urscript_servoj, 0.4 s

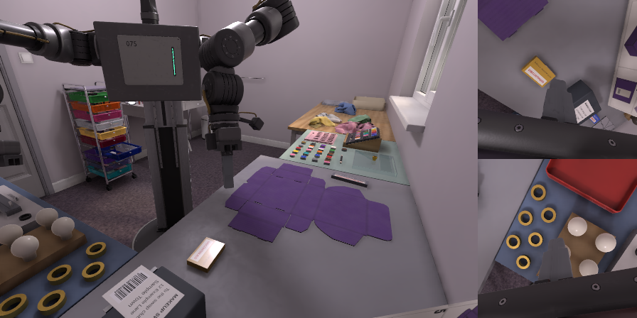R joints 100 29 -113 83 -61 -5 -36, 670 -253 946, 34 1 -94, 3 -100 0, 0. L joints 105 20 -123 88 -56 -4 69, 654 199 946, 34 1 -94, 94 3 34, 0. Torso joints 748. Base. Camera 1103 122 1197, -90 20 -39, 21 98 2
servoj([1.7419, 0.4994, -1.9755, 1.4553, -1.0565, -0.0940, -0.6318]) # right
rq_move(255) # right
servoj([1.8311, 0.3542, -2.1396, 1.5325, -0.9781, -0.0643, 1.2101]) # left
rq_move(255) # left
set_torso([0.748])
set_base([0.000, 0.000, 0.0000])

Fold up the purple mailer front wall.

servoj([1.7435, 0.4948, -1.9772, 1.4608, -1.0592, -0.1006, -0.6328]) # right
servoj([1.8326, 0.3608, -2.1393, 1.5399, -0.9773, -0.0672, 1.2098]) # left
set_base([-0.001, 0.000, 0.2072])
